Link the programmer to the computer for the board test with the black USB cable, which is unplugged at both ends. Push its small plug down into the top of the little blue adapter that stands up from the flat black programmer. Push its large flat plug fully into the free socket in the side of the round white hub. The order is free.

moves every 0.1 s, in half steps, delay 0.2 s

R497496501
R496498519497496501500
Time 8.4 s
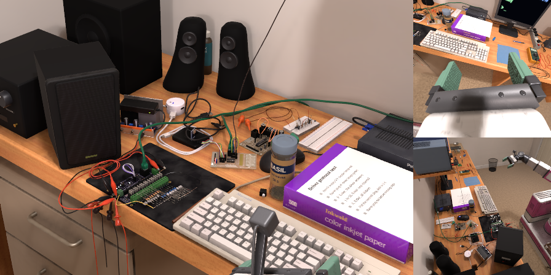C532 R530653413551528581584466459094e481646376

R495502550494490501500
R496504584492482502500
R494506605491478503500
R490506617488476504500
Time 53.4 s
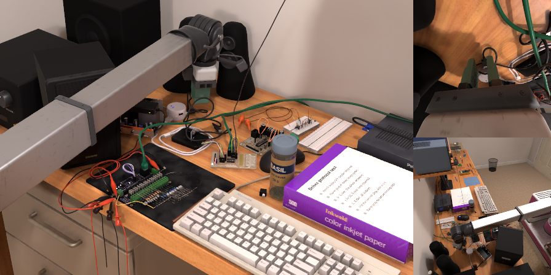C532 R499718639494600505523506403021e487671616

hold
hold
R502498501498498506500
R503500502495496511500
R505506503493494517500
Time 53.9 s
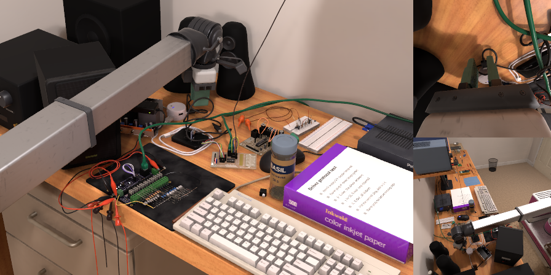C532 R499718639492600504522506403021e488671616

R499510502492494519500
R497514498494496520500
R492512497496498517500
R487508494498500511500
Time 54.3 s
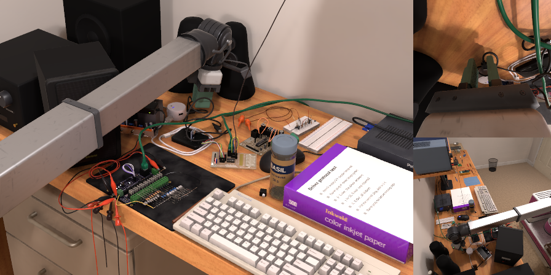C532 R499721639480598499525504403021e494674619

R483506493
R485506494
R489510498
R494510498
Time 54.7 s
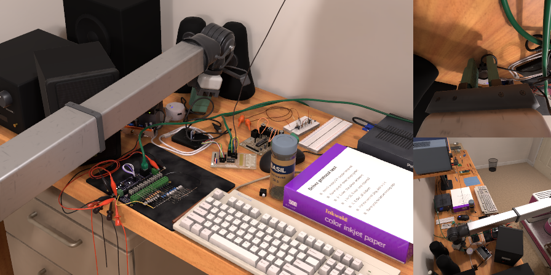C532 R497723638475597497525504403021e494676619

R497508498
R498502499
hold
hold
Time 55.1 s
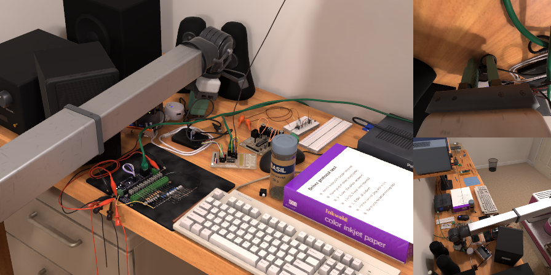C532 R497724638475597498525504403020e493678619

R498498499499500497500
R498494499501500496500
R497490501503500492500
R496486499501500491500
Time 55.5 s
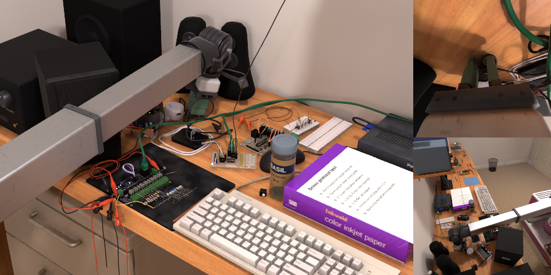C532 R497724638477597497526504403021e493678619

R493486500500500493500
R491490499501502496500
R490494500
R491494499501500498500
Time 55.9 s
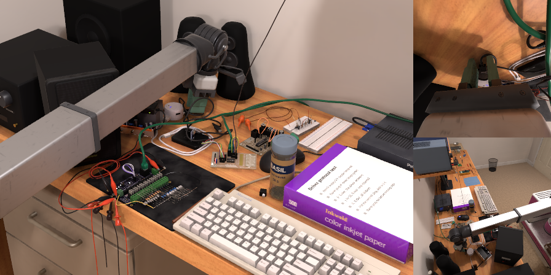C532 R496723638482598498525503403021e490676618

R493496500
hold
hold
hold
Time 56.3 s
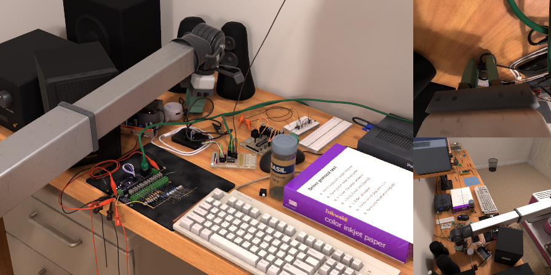C532 R495723638482598499525503403021e489675618

R496496499
R493496500500500500497
R490498500
R490502500500498500496
R493504500
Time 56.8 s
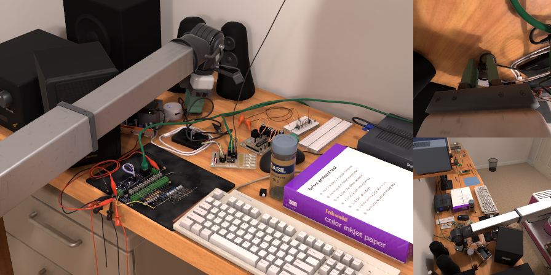C532 R494723638482598499526503403018e488676618

R496504499
R498504499
R498504499500500500492
R498502499500500500492
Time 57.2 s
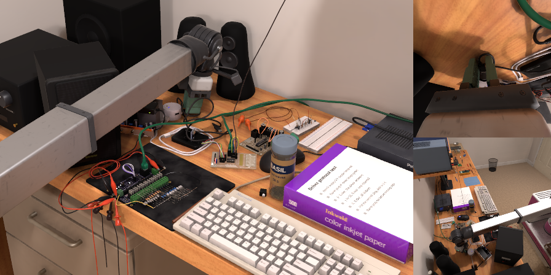C532 R493724638482598499526503404017e487677618

R498500499500500500493
hold
hold
R497498501
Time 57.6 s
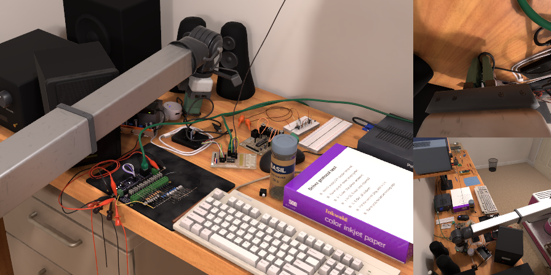C532 R493725638482598499527503404000e487677618

hold
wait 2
R500494500503502499500
R503490499504502498500
R504486501507502493500
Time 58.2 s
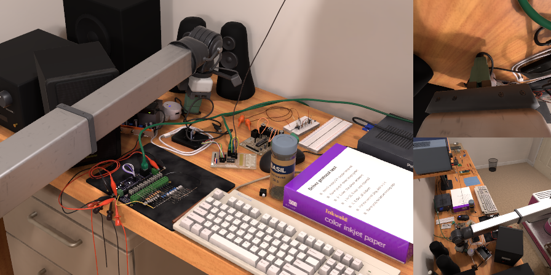C532 R493724638482598499526504404000e487677618

R504486501512500489500
R504488501512500489500
R503490499508500491522
R502492501505502493500
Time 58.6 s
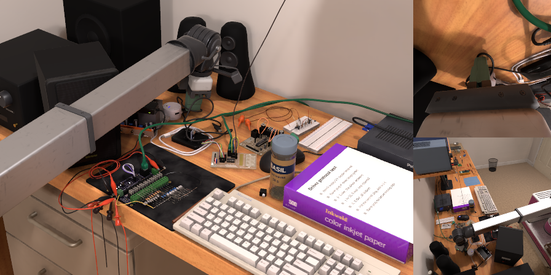C532 R495723638488599506526509404000e486675615

hold
hold
hold
hold
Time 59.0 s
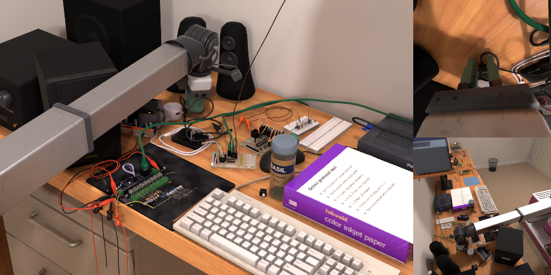C532 R495722638490599508525510404022e485675614

R496496499497496505500
R496494499493494510500
R494494501490494515500
R494494501489494517500
R493496500488496514500
R493498500490498510500
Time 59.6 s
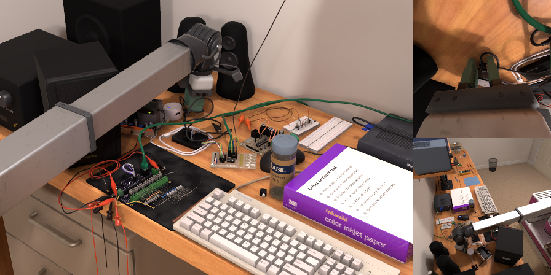C532 R494722639483598502528507404022e488675617

R496502499
R497504501
R498506499
R496506499
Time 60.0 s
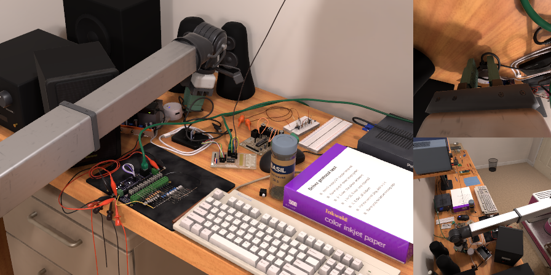C532 R494723639477597497529504404022e490676620

R498506499
R498504499
hold
hold
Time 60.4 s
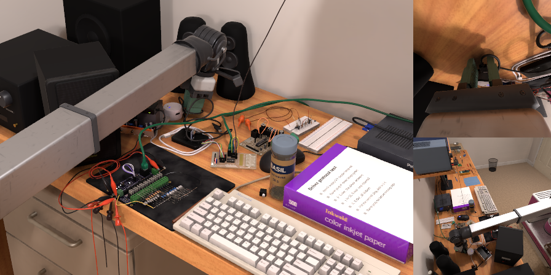C532 R494725639477597497529504404022e490678620

hold
R497496501500500500490
R497496501500500500490
R498496499500500500490
R498496499500500500485
hold
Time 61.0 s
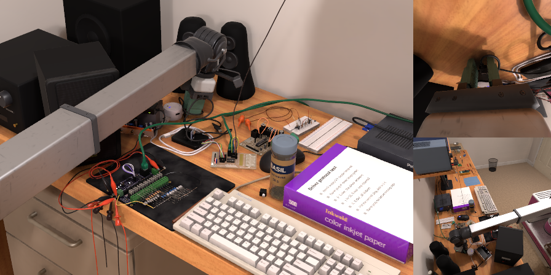C532 R494725639477597497529504404015e490678620

hold
hold
hold
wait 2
R497496498
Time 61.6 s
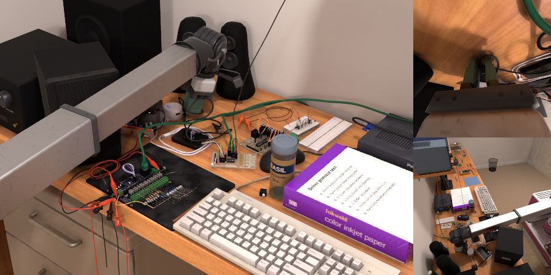C532 R494725639477597497529504404015e490678620

R498496496
R496496495
R493496495
R491496496
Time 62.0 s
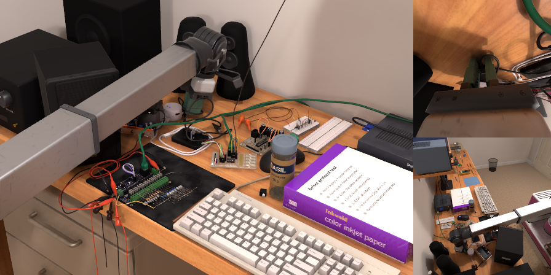C532 R493725638477597497529504404015e490678619

R491496496
hold
hold
hold
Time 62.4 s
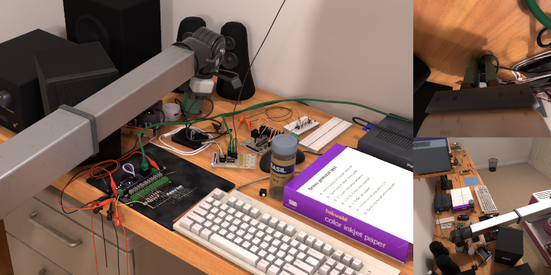C532 R492725638477597497529504404015e489678618

R499496494501500498500
R500496493
R504494491502502497500
R505494489502502497500
R505494489503500495500
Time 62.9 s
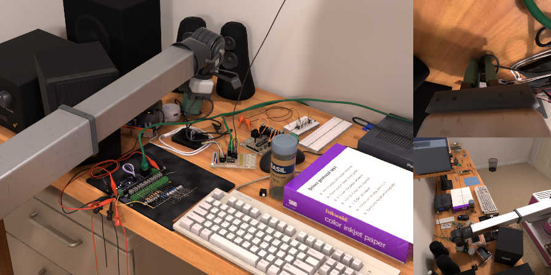C532 R493725637477597498529504404015e489678617

R503496492
R501496496499500497500
hold
R498496499500500500500
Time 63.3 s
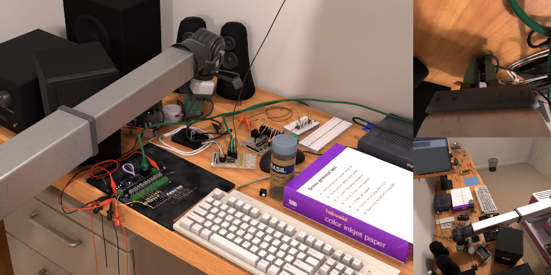C532 R494725635480598500528505404015e489677615

hold
hold
R497496498500502500500
R498496496501506498500
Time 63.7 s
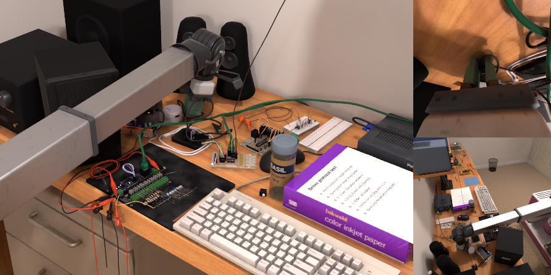C532 R494725635480598500528505404015e489677615

R498496496501508498500
R499496497501508498500
R497496498
hold
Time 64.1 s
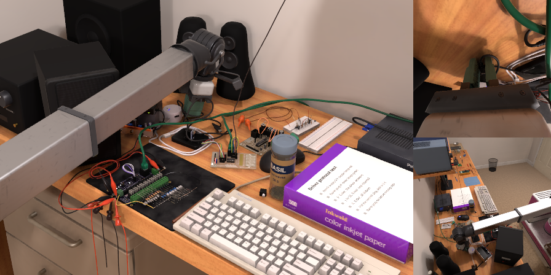C532 R494725635480598501524506403015e488677614

R494496498
R494496498
hold
hold
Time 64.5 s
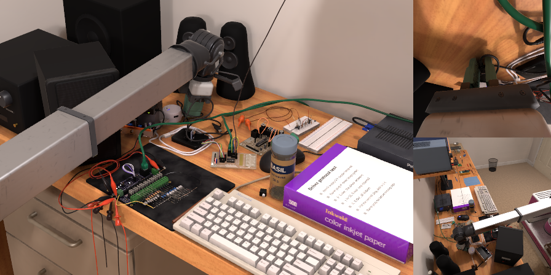C532 R493725635481598501523506403015e488677613

hold
R499496502
R502496504
R503496507498502499500
R505498506
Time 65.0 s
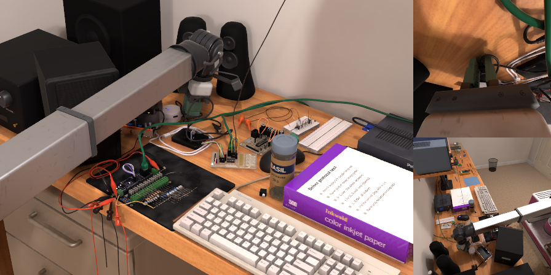C532 R493725635481598501523506403015e488677614

R503498507
R504496505500502500500
hold
hold
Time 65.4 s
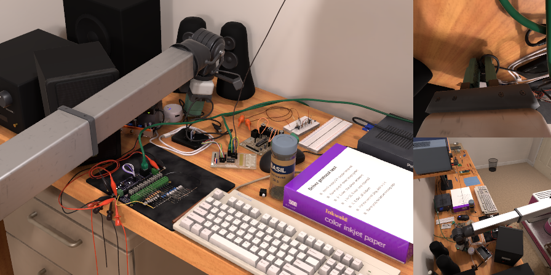C532 R494725636481598501522505403015e489677615

hold
R498498499
hold
R497498498
R494498498
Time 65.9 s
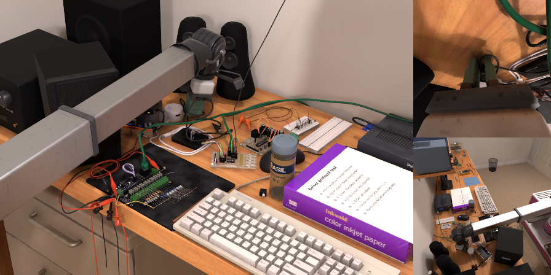C532 R495725636481598501521505402015e489677615

R492498497
R494498498
R496498499
hold
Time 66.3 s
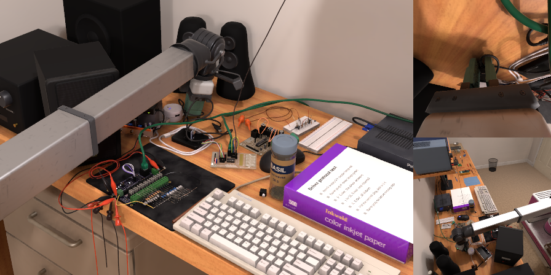C532 R494725636481598501521505402015e488677615

hold
R500496500498500499500
R503496502497500498500
R509496504
R511496505
R514496505
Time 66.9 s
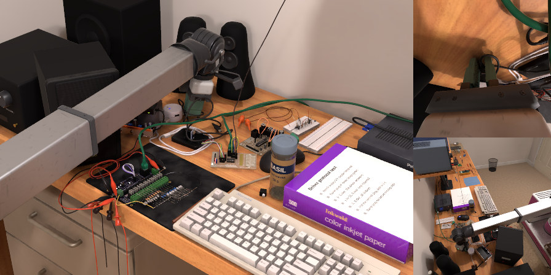C532 R494725636481598500521504402015e489677616

R513496506
R511496505
R508496503
hold
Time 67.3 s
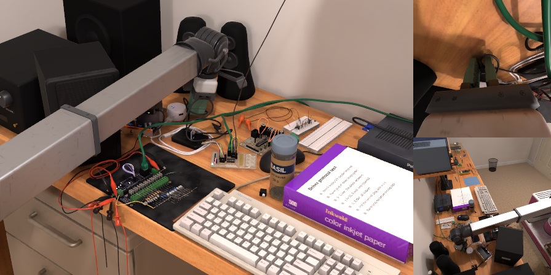C532 R497724638481598499521503402015e491677618

hold
hold
R498498499501500503500
R498498499502500504500
R497498498
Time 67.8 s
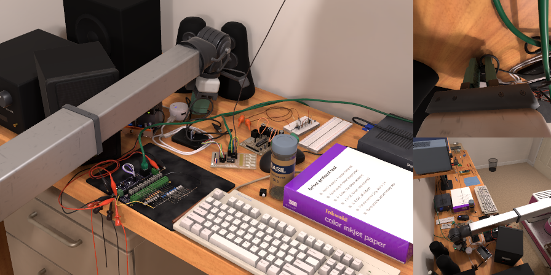C532 R498724638481598499521504402015e492677618

R494498498
R492498497
R494498498
hold
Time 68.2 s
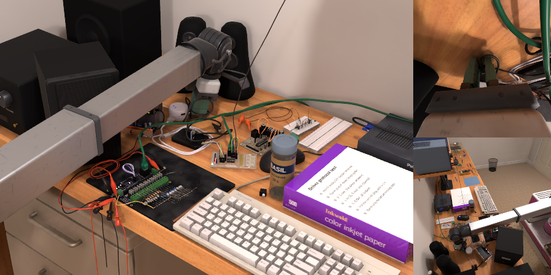C532 R498725638479598500521505402015e492678617

hold
R497496501502500497500
R497494501502500494500
R497494501501500491500
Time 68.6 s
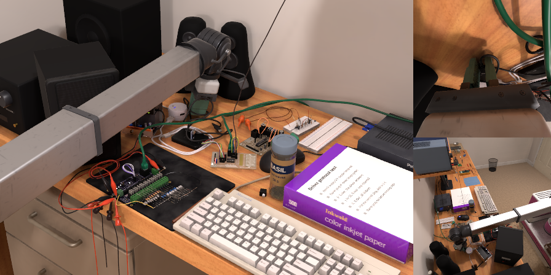C532 R497725637480598501521505402015e492678617

R498496499500500493500
R497496498501500496500
R496496499
R494496498
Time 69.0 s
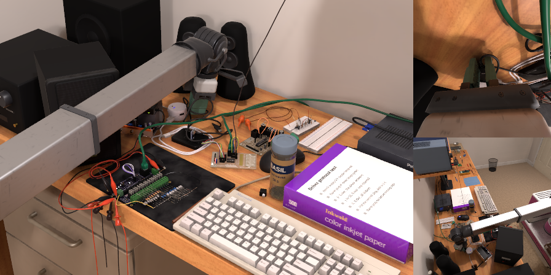C532 R497724637484599501521505402015e490677616

R494496498
R494496498
hold
R496498499
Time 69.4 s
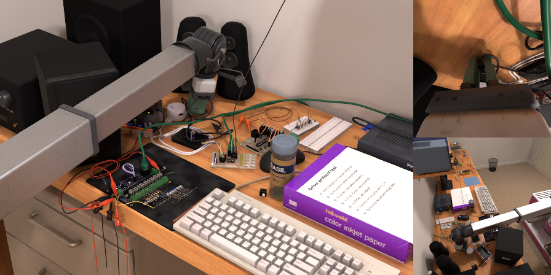C532 R496724637484599501521505402015e489677616

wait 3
R502498501500500500500
R504498501501500503500
R511498502
R513498502499500502500
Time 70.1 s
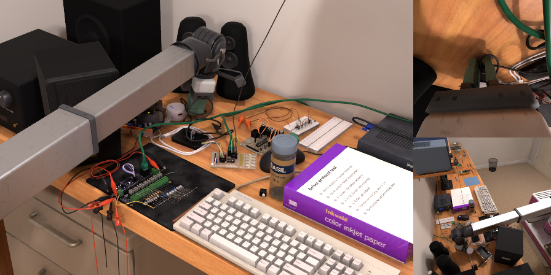C532 R496724637483599501521505402015e490677616

R513496502
R511496502
R509496501
R508496503
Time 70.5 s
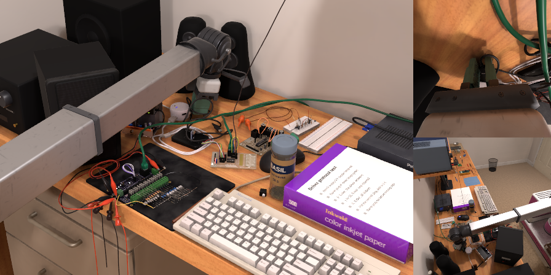C532 R499724638482598501521505402015e493677617

R504496501
hold
hold
R498496499500500500510
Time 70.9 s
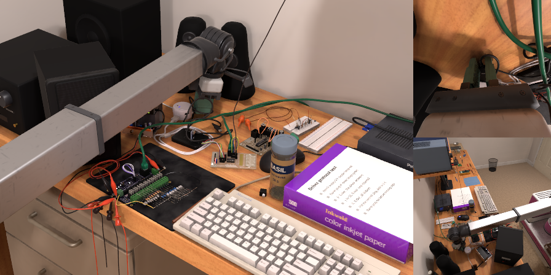C532 R500724638482598501521505402015e494677618

R498496499500500500504
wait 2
R498492499
R498482499
R498472499
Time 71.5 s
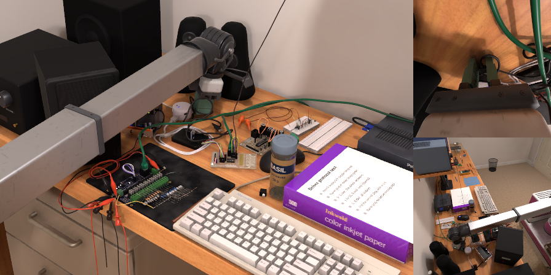C532 R500724638482598501521505402019e494677617

R497464501
R497460501
R497460501
R498466499
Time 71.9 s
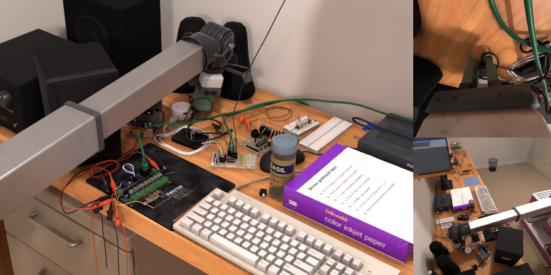C532 R500720638482598501521505402019e494672617

R498472499
R498480499
hold
hold
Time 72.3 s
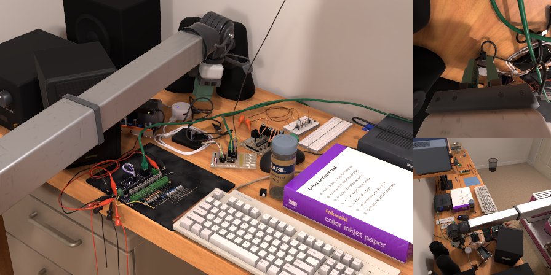C532 R500714638482598501521505402019e494667617

hold
R497488501496528499500
R494478501492556502500
R493470500488582504500
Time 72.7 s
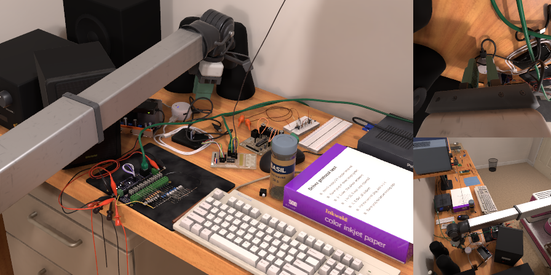C532 R500713638482598501515504401019e494666617

R493468500484596506503
R493472500481604506500
R492480502483606508505
R490486500483606508500
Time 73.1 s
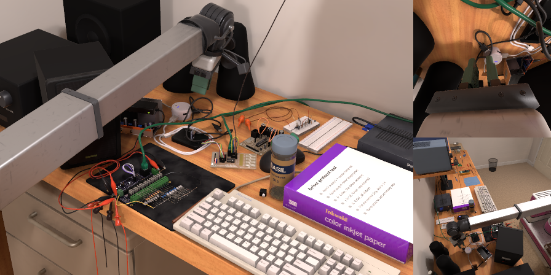C532 R499708638480598503454493411022e494662617

R490490500483604510500
R489490502483604510500
R489492502483606510507
R487492501483606510500
